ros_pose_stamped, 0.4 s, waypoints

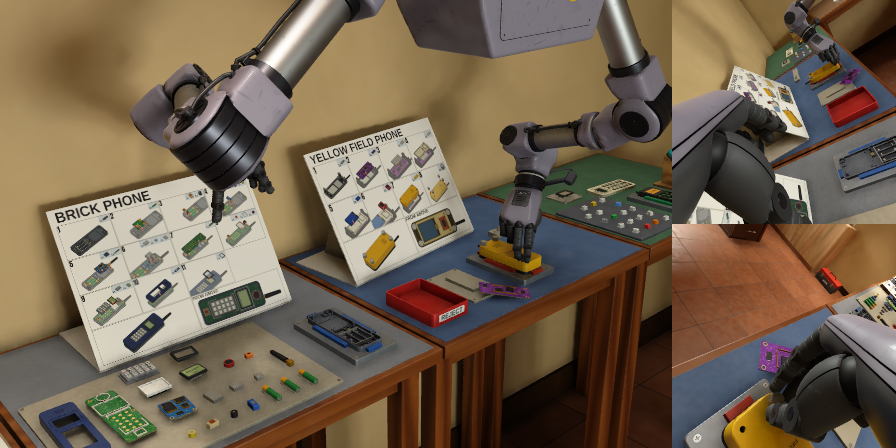R 185 -330 57, 0 -1 -100, -42 91 -1, 10, tips 14 33 124, 21 59 126, 5 57 126, -12 43 56, -28 40 51. L 320 281 293, 0 -17 -98, -18 97 -17, 96, tips 15 12 123, 26 -105 124, 5 -106 125, -16 -106 122, -40 -102 103. Base. Camera -834 987 767, 73 -58 -36, -63 -78 -3
right_pose: {position: {x: 0.1848, y: -0.3304, z: 0.0573}, orientation: {x: -0.213, y: 0.977, z: -0.003, w: 0.000}}
right_gripper: {position: 0.0096}
right_thumb: {thumb_x: 0.0143, thumb_y: 0.0330, thumb_z: 0.1243}
right_index: {index_x: 0.0214, index_y: 0.0585, index_z: 0.1264}
right_middle: {middle_x: 0.0050, middle_y: 0.0568, middle_z: 0.1256}
right_ring: {ring_x: -0.0118, ring_y: 0.0429, ring_z: 0.0557}
right_little: {little_x: -0.0278, little_y: 0.0404, little_z: 0.0510}
left_pose: {position: {x: 0.3197, y: 0.2808, z: 0.2933}, orientation: {x: 0.088, y: -0.992, z: 0.087, w: 0.009}}
left_gripper: {position: 0.0960}
left_thumb: {thumb_x: 0.0150, thumb_y: 0.0120, thumb_z: 0.1231}
left_index: {index_x: 0.0259, index_y: -0.1055, index_z: 0.1244}
left_middle: {middle_x: 0.0050, middle_y: -0.1062, middle_z: 0.1253}
left_ring: {ring_x: -0.0161, ring_y: -0.1063, ring_z: 0.1217}
left_little: {little_x: -0.0397, little_y: -0.1021, little_z: 0.1032}
base: {forward: 0.0000, left: 0.0000, turn_left: 0.000}

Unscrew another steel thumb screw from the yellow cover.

right_pose: {position: {x: 0.1838, y: -0.3299, z: 0.0584}, orientation: {x: 0.246, y: 0.969, z: 0.000, w: -0.001}}
right_gripper: {position: 0.0221}
right_thumb: {thumb_x: 0.0153, thumb_y: 0.0282, thumb_z: 0.1243}
right_index: {index_x: 0.0216, index_y: 0.0652, index_z: 0.1254}
right_middle: {middle_x: 0.0050, middle_y: 0.0638, middle_z: 0.1256}
right_ring: {ring_x: -0.0117, ring_y: 0.0397, ring_z: 0.0621}
right_little: {little_x: -0.0278, little_y: 0.0394, little_z: 0.0550}
left_pose: {position: {x: 0.3197, y: 0.2809, z: 0.2934}, orientation: {x: 0.088, y: -0.992, z: 0.086, w: 0.009}}
